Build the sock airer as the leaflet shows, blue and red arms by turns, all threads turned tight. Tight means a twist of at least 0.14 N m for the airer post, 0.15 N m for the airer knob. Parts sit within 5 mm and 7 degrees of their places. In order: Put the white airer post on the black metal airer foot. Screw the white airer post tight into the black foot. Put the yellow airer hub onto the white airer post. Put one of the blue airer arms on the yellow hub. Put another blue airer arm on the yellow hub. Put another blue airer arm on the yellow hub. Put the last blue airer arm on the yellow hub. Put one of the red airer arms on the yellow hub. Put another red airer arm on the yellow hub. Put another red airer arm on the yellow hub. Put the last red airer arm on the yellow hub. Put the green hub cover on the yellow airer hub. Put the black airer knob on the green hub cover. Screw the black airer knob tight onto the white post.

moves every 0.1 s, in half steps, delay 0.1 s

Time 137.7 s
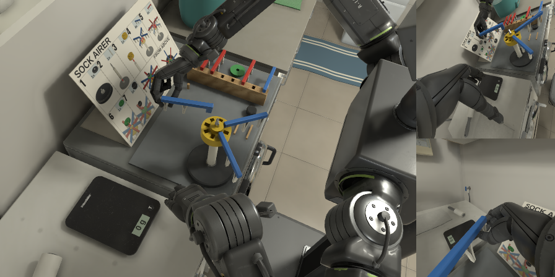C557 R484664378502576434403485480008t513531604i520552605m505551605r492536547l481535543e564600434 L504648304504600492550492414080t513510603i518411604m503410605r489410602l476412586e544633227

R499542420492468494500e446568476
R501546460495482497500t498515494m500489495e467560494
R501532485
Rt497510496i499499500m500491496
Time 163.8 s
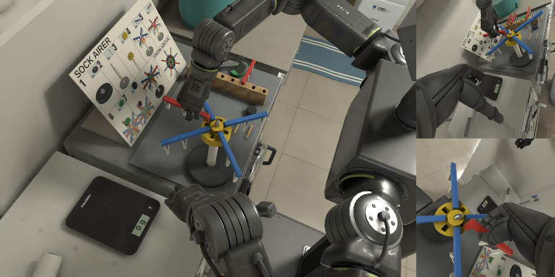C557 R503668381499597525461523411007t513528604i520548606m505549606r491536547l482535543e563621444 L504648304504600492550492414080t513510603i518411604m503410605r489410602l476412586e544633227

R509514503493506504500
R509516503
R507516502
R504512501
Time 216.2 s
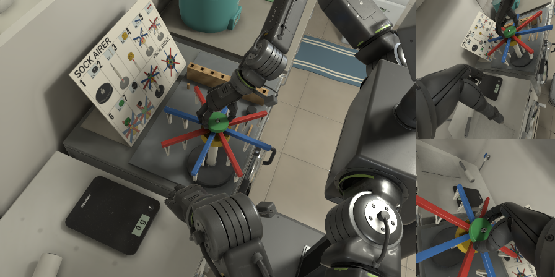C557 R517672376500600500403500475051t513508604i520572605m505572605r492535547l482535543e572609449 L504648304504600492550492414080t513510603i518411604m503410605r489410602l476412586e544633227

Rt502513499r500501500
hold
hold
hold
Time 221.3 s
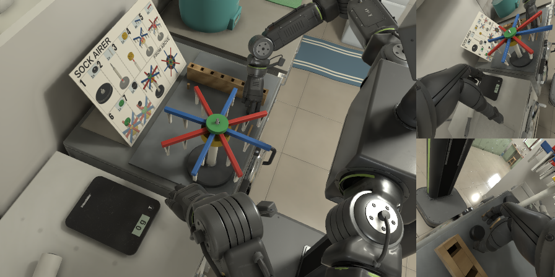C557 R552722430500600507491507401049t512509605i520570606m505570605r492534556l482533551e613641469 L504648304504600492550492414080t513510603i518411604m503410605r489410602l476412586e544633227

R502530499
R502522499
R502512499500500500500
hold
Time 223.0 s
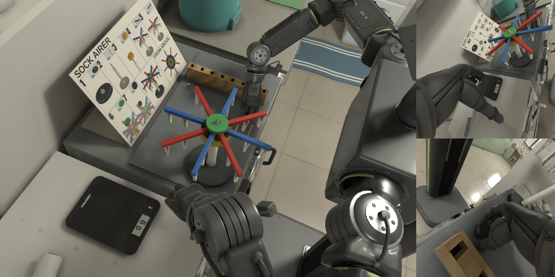C557 R552727430501600507491507401040t513513605i520565606m505565605r492534556l482533551e611643469 L504648304504600492550492414080t513510603i518411604m503410605r489410602l476412586e544633227

Rt500504500i500494500m500495500
Rt500504500i500494500m500495500
Rt500501500i500494500m500495500
Rt500502500i500498500m500499500
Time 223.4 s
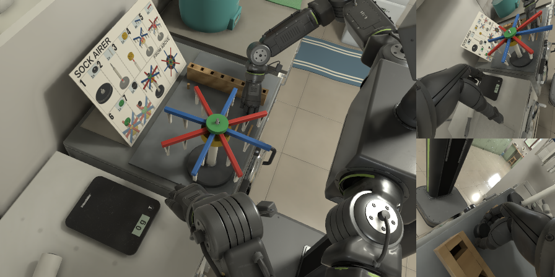C557 R552727430501600507491507401031t513516605i520559606m505560605r492534556l482533551e611643469 L504648304504600492550492414080t513510603i518411604m503410605r489410602l476412586e544633227

Rt501508499i499497499m500499499r500500499l500500499
Rt501513497i499496498m500497498r500500497l501500498
Rt501514497i499494498m500495498
R502496499i499492498m500494498r500500498l501500498
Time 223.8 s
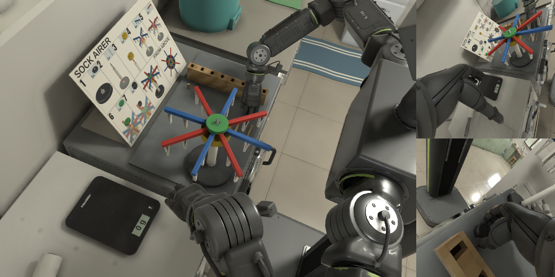C557 R552727430501600507491507401029t513518604i520559605m505560605r492534554l482533549e611643469 L504648304504600492550491414080t513510603i518411604m503410605r489410602l476412586e544633227

R502474499r500500498l501500498
R502446499r500500498e511476503
R496408495500496500500r500500498l500500498e518460505
R492378488500494500500
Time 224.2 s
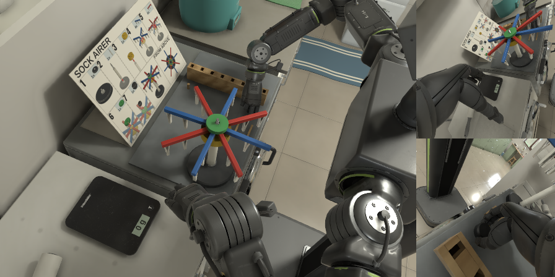C557 R552722430501600507491507401029t512518604i520558605m505559605r492534552l483533547e613640470 L504648304504600492550491414080t513510603i518411604m503410605r489410602l476412586e544633227

R482356472500486500500r500500498l500500498
R475346456500476500500
R468348435499466498500r500500498l500501498e450446495
R462354418499460498500e420442488
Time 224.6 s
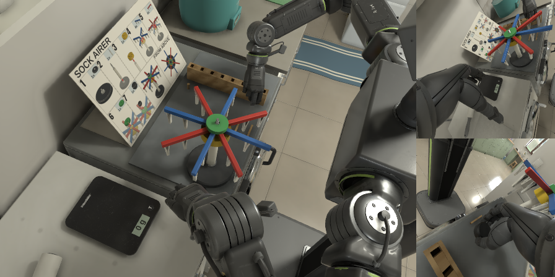C557 R549699425499600507500507400029t512518604i520558605m505559605r492534549l482533545e612633470 L504648304504600492550491414080t513510603i518411604m503410605r489410602l476412586e544633227

R457364402499456498500e398438479
R453374389499454498500r500501499l500501499e382438467
R449388376500452500500e369438453
R442398369500452500500e362424434
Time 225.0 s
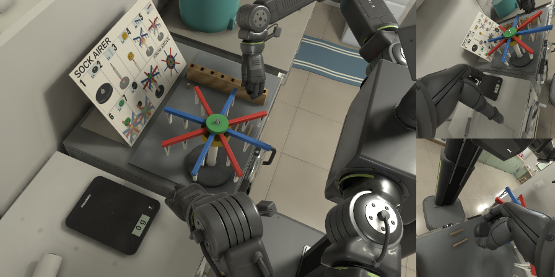C557 R542678410498600507524508403029t512518604i520558605m505559605r492534548l482534543e594622465 L504648304504600492550491414080t513510603i518411604m503410605r489410602l476412586e544633227

R434408364498454501500e359428416
R426420364498456501500r499501499l500501500e360440401
R413436375498462501500e366452386
R404456393498466501500e378464380
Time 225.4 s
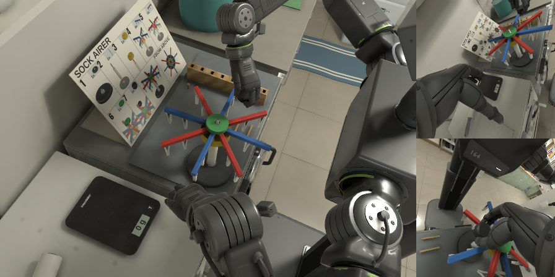C557 R531663388497600507548508413029t512518604i520558605m505559605r492535547l482535543e572612449 L504648304504600492550491414080t513510603i518411604m503410605r489410602l476412586e544633227

R415490427498476501500e409484402
R437518462498484501500e438506434
R467528488
R485518501
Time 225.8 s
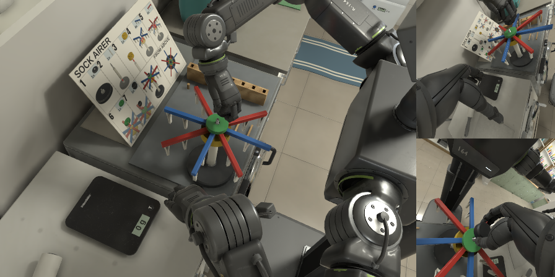C557 R518661376497600506559506420029t512518604i520558605m505559605r491535547l482535543e560610436 L503648304504600492550492414080t513510603i518411604m503410605r489410602l476412586e544633227

hold
hold
R502500499501500502500
hold
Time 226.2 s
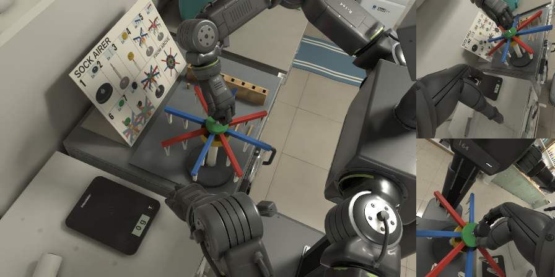C557 R516663376496600505560507420029t512518604i520558605m505559605r491535547l482535543e559611436 L504648304504600492550492414080t513510603i518411604m503410605r489410602l476412586e544633227

R503502501498500501500
R505504503496500499500
R505508503493500498500
R504512501491500497500
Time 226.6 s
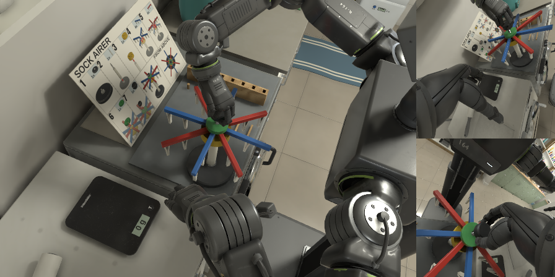C557 R516663376496600504560506420029t512518604i520558605m505559605r491535547l482535543e560612436 L504648304504600492550492414080t513510603i518411604m503410605r489410602l476412586e544633227

R503516501
R503518501495500497500
R503518501
R503520501
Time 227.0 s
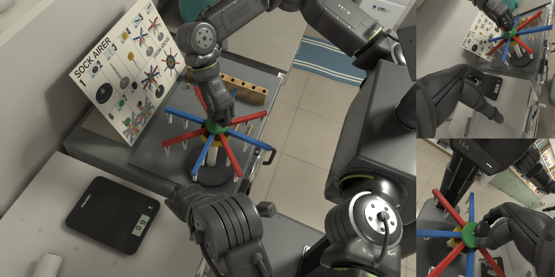C557 R516665376498600500560502420028t512518604i520558605m505559605r491535547l482535543e559614437 L504648304504600492550492414080t513510603i518411604m503410605r489410602l476412586e544633227

R503518501
Rt503512498r500501500
hold
R504500501
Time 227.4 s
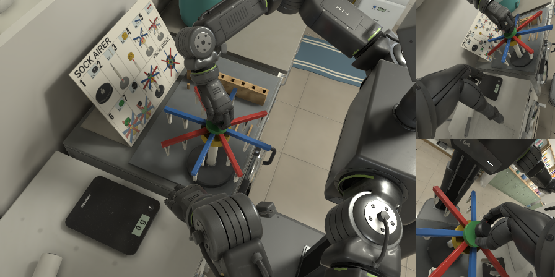C557 R516668376498600500560501420028t513517604i520558605m505559605r491536547l482535543e559616437 L503648304504600492550491414080t513510603i518411604m503410605r489410602l476412586e544633227

hold
hold
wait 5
R503500501
R503502501
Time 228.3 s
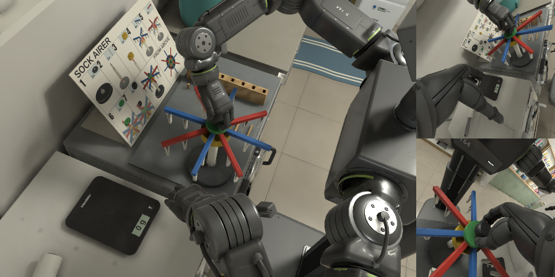C557 R516668376498600500560501420028t513517604i520558605m505558604r491536547l482535543e559616437 L504648304504600492550492414080t513510603i518411604m503410605r489410602l476412586e544633227

R504504501
R505504503500508500500t500513497m500496499
R503504503500548500500e528486527
R501504504501594502500
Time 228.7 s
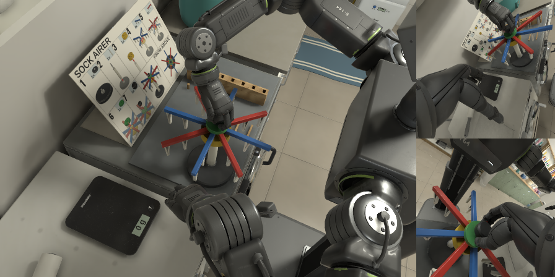C557 R516669376498600500555501416028t512517604i520558605m505558604r491536547l482535543e560615439 L504648304504600492550492414080t513510603i518411604m503410605r489410602l476412586e544633227

R501502504501630502500e576442553
R503500503499646503500
R505496503497652503500
R506496498497646503500t504511498
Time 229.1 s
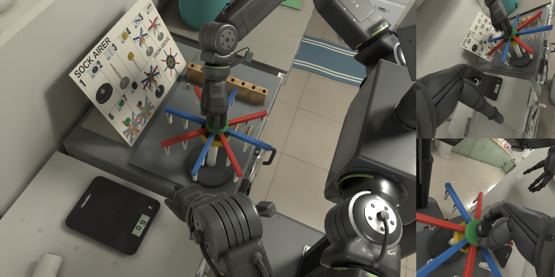C557 R516670377499600504482504402026t511519604i520558605m505558605r491536547l482535543e572604445 L504648304504600492550492414080t513510603i518411604m503410605r489410602l476412586e544633227

R506494498494606502500
hold
hold
hold
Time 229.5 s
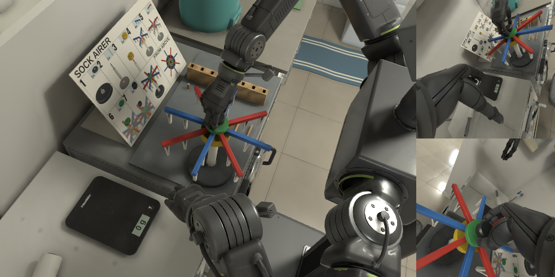C557 R516669376500600502440502420027t511518604i520557605m505558605r491536547l482535543e577589439 L503648304504600492550491414080t513510603i518411604m503410605r489410602l476412586e544633227

hold
hold
Rt503506499i500496499m500498499
R504496499501496502500t501500500i500499500m500499500
R504496499501490502500t500499500i500501500m500501500
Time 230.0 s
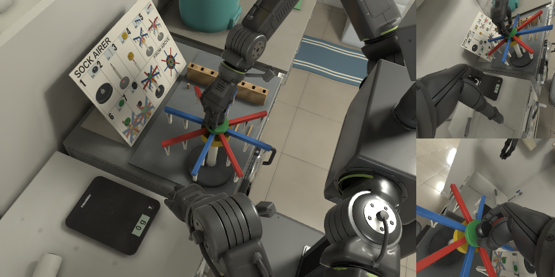C557 R516669376500600502440502420028t511518604i520558605m505558605r491536547l482535543e577589439 L503648304504600492550492414080t513510603i518411604m503410605r489410602l476412586e544633227

R504496501500478500500t500499500i500502500m500502500
R504496501505446496500t500499500i500502500m500503500
R503496501511412494500t500498500i500503500m500503500e456602538
R503496501515386493500t501492500i500509500m500509500r500498502l500498502e439598514
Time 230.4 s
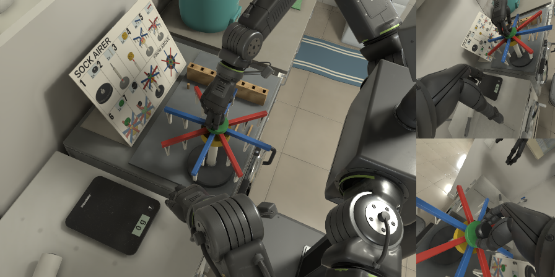C557 R516669376500600505462505408033t510515604i520561606m505562605r491536547l482535543e574599444 L504648304504600492550492414080t513510603i518411604m503410605r489410602l476412586e544633227

R502496499515374495500t502493500m500507500r500498503l500499502
R505494496518370498500t502496500r500499505l500498504e428554460
R507494496517370501500l500500503e431532445
R510494497518370505500r500500502l500500502e443496430
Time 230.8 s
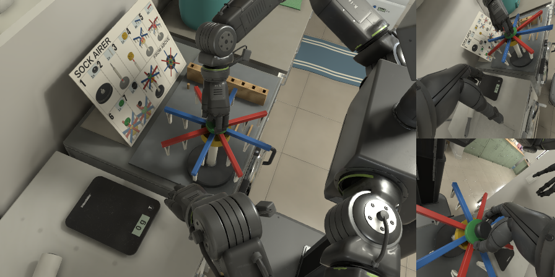C557 R516668376494599513531515406047t512509604i520569606m505569605r491534552l481533547e563609440 L503648304504600492550491414080t513510603i518411604m503410605r489410602l476412586e544633227

R508494499517376507500r500500502l501500501e457470426
R506496500513410506500l501500501e472468442
R504496501508450504500r500500502l500500501
Rl500500501
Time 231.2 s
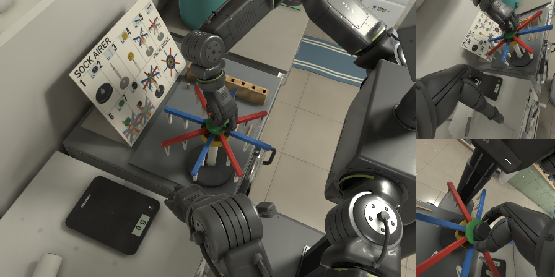C557 R516668376483598514575522438047t512509604i520569605m505569605r491534554l482534548e558606431 L504648304504600492550492414080t513510603i518411604m503410605r489410602l476412586e544633227

Rr500500501l500500501
Rr500500501
hold
Rt500506500i500495500m500495500l501499501
hold
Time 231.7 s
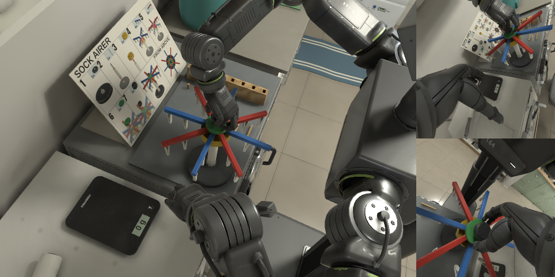C557 R516667376482597514577522440047t512509604i520569606m505568605r492534555l482534549e558605430 L504648304504600492550492414080t513510603i518411604m503410605r489410602l476412586e544633227

Rt500505500i500495500m500495500
Rt500504500i500494500m500495500
Rt500504500i500494500m500495500
Ri500494500m500495500
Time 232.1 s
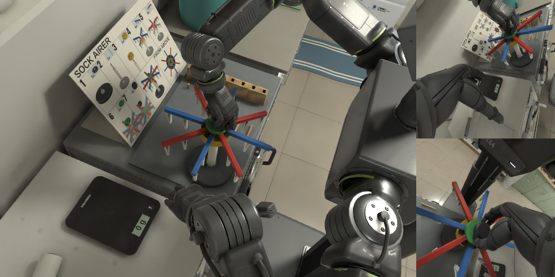C557 R516667376482597514577523440033t513515604i520561606m505561605r492534555l482533550e558605430 L504648304504600492550492414080t513510603i518411604m503410605r489410602l476412586e544633227

Rt500499500i499499500m500495500
Rt500504499i499497499m500499499
Rt501510499i499495499m500498499r500500498l500500498
hold
R503498501500524500500i500495499m500496499r500500498l501500498
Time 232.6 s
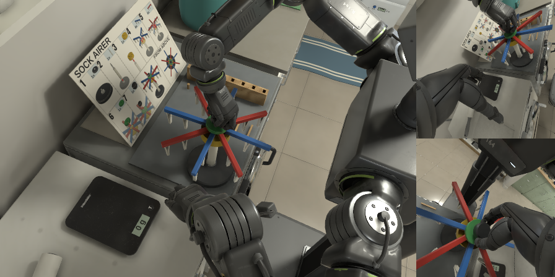C557 R516667376482597514577522440031t513516604i520560606m505559605r492534554l482533549e558605430 L504648304504600492550492414080t513510603i518411604m503410605r489410602l476412586e544633227

R502498499500568500500i499494499r500500498l501500498e522482516
R500500500501610502500r500500498
R500500500501634502500t501509498r500500498l500500498
R498498501498644501500t501511498i499493499m500496499r500500498l500500498
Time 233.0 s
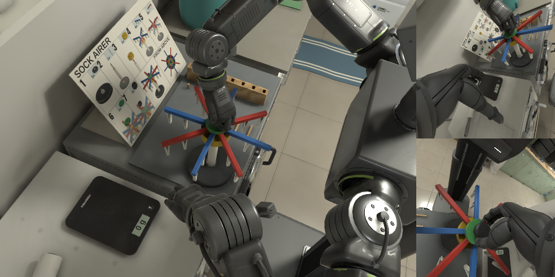C557 R516668376491597522540524411030t512516605i520559606m505559605r492534552l483533546e563602434 L504648304504600492550492414080t513510603i518411604m503410605r489410602l476412586e544633227

R498498501498646501500t502512497i499493498m500495498r500500498e549454520
R498498501496648501500r500500498l500501498
R499498503499648503500r500500498
R501498502499648503500m500495499r500501498e545402437
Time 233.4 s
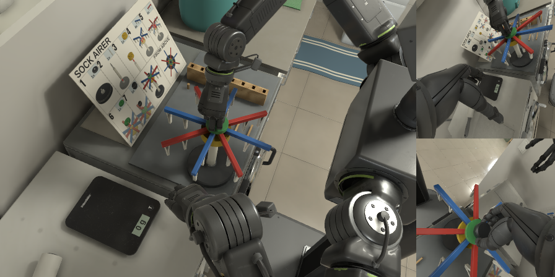C557 R516668376510597521462523411030t512517604i520559605m505559605r492534549l482534544e570592434 L504648304504600492550491414080t513510603i518411604m503410605r489410602l476412586e544633227

R501498504499646503500e537400414
R501498504499646503500e529414402
R502498506499646503500e520432401
R504498505501648502500e507456413
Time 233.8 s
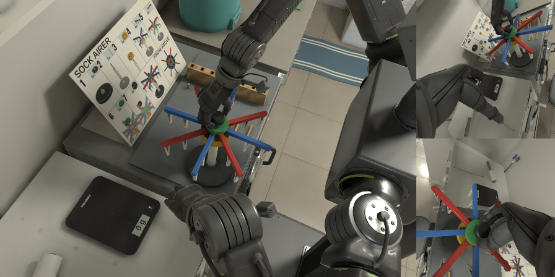C557 R516668376522597507408523467030t511517604i520559605m505559605r492535548l482534544e576577421 L504648304504600492550491414080t513510603i518411604m503410605r489410602l476412586e544633227

R504498505501648502500e492480437
R504498505501648502500t504512498r500501499l500501499e474504464
R506498504503648501500e458526488
R506498504503648501500e444544504
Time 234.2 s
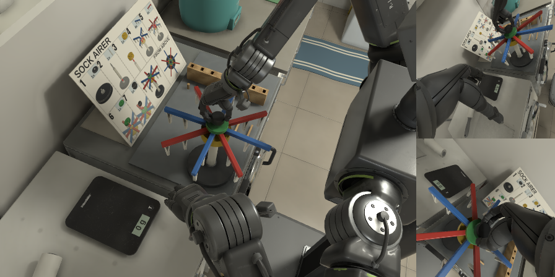C557 R516668377520597489414523546030t512517604i520560605m505560605r492535547l482535543e574576413 L504648304504600492550492414080t513510603i518411604m503410605r489410602l476412586e544633227

R508498504503648501500e446542490
R507498502503648501500
R508498499502648499500e455532471
R508498499500646500500e454540481
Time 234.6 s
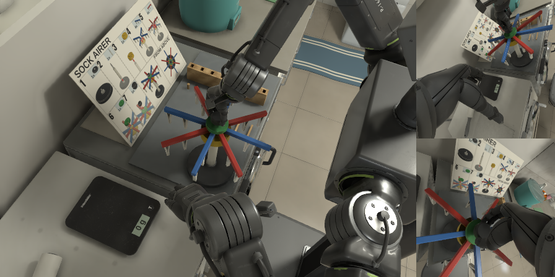C557 R516668377505597478476523594030t512517604i520560605m505559605r492535547l482535543e566581410 L504648304504600492550492414080t513510603i518411604m503410605r489410602l476412586e544633227

R508500499500646500500e462530475
R506500500500622500500e476514466
R506498498502578499500
R504498499
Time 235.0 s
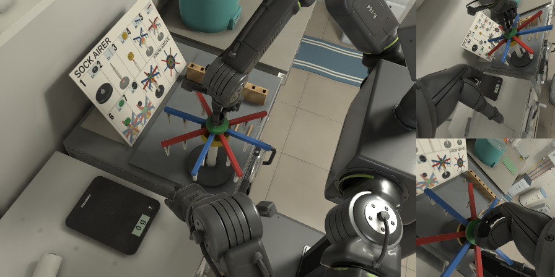C557 R516668377490597480543522588030t513517604i520560605m505559605r492535547l482535543e562584406 L504648304504600492550492414080t513510603i518411604m503410605r489410602l476412586e544633227

R504498501500512500500
R503498501
hold
Rt501508499i500494499m500495499
R502498499500498500500t500503500i500498500m500498500
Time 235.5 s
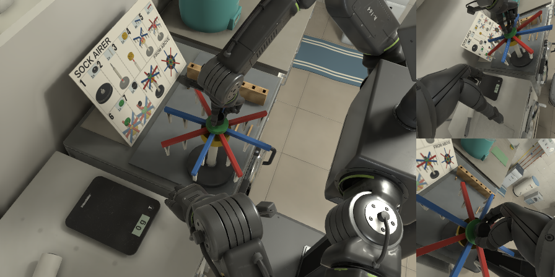C557 R517668377489598481547522585030t513517604i520560605m505559605r492535547l482535543e562585406 L504648304504600492550492414080t513510603i518411604m503410605r489410602l476412586e544633227

R503498501500496500500t500499500i500501500m500501500
R503500501500490500500t500499500i499501500m500501500
R503500501500476500500t500498500i500502500m500502500
R501500502500440500500t500498500i500502500m500502500e501508529
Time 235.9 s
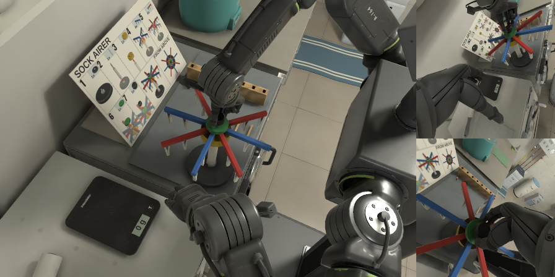C557 R516668377490598480543522588034t513515604i520562606m505561606r492535547l482535543e562584406 L504648304504600492550492414080t513510603i518411604m503410605r489410602l476412586e544633227

R499498503500402500500t500495500i500506500m500507500r500500501l500500501e512496530
R499498503500374500500t500495500i500506500m500509499r500498503l501498502e526482523
R498498501500362500500m501507499r500499505l500499504
R499498498500358500500m501502500r500499503l500499503
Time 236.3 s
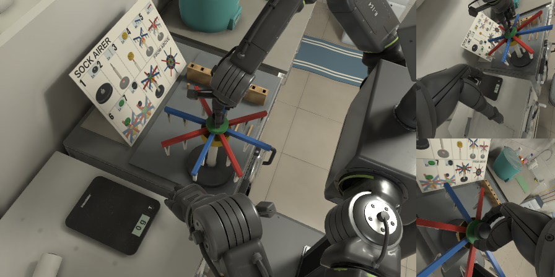C557 R516668377504597478485522596046t513510604i520568606m505570605r492534550l482533545e565583410 L504648304504600492550492414080t513510603i518411604m503410605r489410602l476412586e544633227

R499498498500356500500r500500502
R499498498500356500500r500500502l500500501e518532593
R501498497500356500500l500500501
R501498497500358500500r500500502l500500501
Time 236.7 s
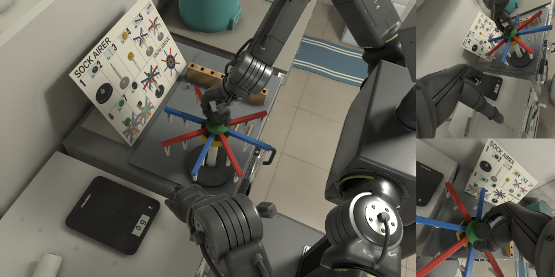C557 R516668376519597488420523555047t513510604i520569606m506570605r492534553l482533547e568586424 L504648304504600492550492414080t513510603i518411604m503410605r489410602l476412586e544633227

R503500497500358500500l500500501
R503500497498358501500r500500502l501500502
R503500497498356501500
R504498499498356501500l500500501e500578565
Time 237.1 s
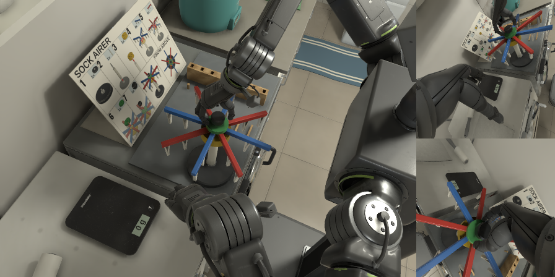C557 R516668376523597506405523480047t513510604i520569606m506570605r492534555l482533549e570596438 L504648304504600492550492414080t513510603i518411604m503410605r489410602l476412586e544633227

R504500499498356501500l500500501
R504500499498358501500
R506500498497358499500
R506500500497356499500e466568500
